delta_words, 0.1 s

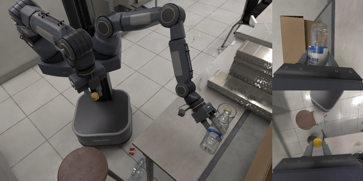R -185 531 457, 0 100 0, 75 0 66, 30. L 287 724 395, 50 38 -78, -19 93 32, 56. Camera 824, -5 75 66, 100 6 0

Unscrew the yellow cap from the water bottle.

R right 0 tipaway 0 close 30 L right 1 up 3 near 1 tipnear 1 tipleft 1 close 4
